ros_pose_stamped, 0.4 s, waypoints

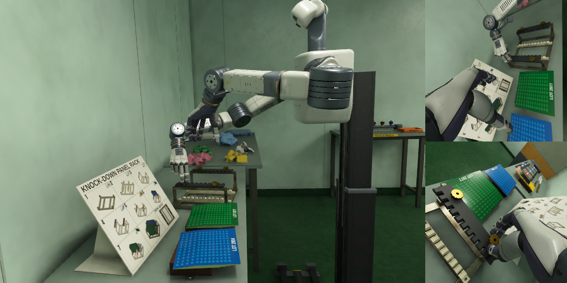R 617 21 959, 1 -1 -100, -24 97 -1, 19, tips 15 29 124, 23 62 125, 6 62 124, -10 43 56, -22 42 51. L 475 294 1175, 0 0 -100, -64 77 0, 96, tips 15 12 123, 21 -106 124, 4 -106 125, -13 -107 122, -28 -104 102. Base. Camera 357 1312 1336, 10 -98 -16, -99 -9 -5
right_pose: {position: {x: 0.6174, y: 0.0215, z: 0.9590}, orientation: {x: -0.123, y: 0.992, z: -0.006, w: 0.004}}
right_gripper: {position: 0.0185}
right_thumb: {thumb_x: 0.0149, thumb_y: 0.0286, thumb_z: 0.1242}
right_index: {index_x: 0.0233, index_y: 0.0620, index_z: 0.1247}
right_middle: {middle_x: 0.0057, middle_y: 0.0621, middle_z: 0.1243}
right_ring: {ring_x: -0.0101, ring_y: 0.0433, ring_z: 0.0556}
right_little: {little_x: -0.0219, little_y: 0.0419, little_z: 0.0506}
left_pose: {position: {x: 0.4753, y: 0.2940, z: 1.1748}, orientation: {x: -0.340, y: 0.940, z: -0.003, w: 0.000}}
left_gripper: {position: 0.0960}
left_thumb: {thumb_x: 0.0151, thumb_y: 0.0120, thumb_z: 0.1231}
left_index: {index_x: 0.0211, index_y: -0.1057, index_z: 0.1242}
left_middle: {middle_x: 0.0040, middle_y: -0.1062, middle_z: 0.1253}
left_ring: {ring_x: -0.0125, ring_y: -0.1069, ring_z: 0.1215}
left_little: {little_x: -0.0281, little_y: -0.1044, little_z: 0.1022}
base: {forward: 0.0000, left: 0.0000, turn_left: 0.000}

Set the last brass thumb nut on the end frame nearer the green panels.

right_pose: {position: {x: 0.6164, y: 0.0226, z: 0.9558}, orientation: {x: -0.122, y: 0.992, z: -0.002, w: 0.002}}
right_gripper: {position: 0.0040}
right_thumb: {thumb_x: 0.0143, thumb_y: 0.0446, thumb_z: 0.1197}
right_index: {index_x: 0.0227, index_y: 0.0565, index_z: 0.1232}
right_middle: {middle_x: 0.0057, middle_y: 0.0533, middle_z: 0.1210}
right_ring: {ring_x: -0.0104, ring_y: 0.0428, ring_z: 0.0557}
right_little: {little_x: -0.0214, little_y: 0.0416, little_z: 0.0508}
left_pose: {position: {x: 0.4766, y: 0.2942, z: 1.1741}, orientation: {x: -0.340, y: 0.940, z: -0.003, w: 0.000}}
base: {forward: 0.0000, left: -0.0001, turn_left: 0.000}
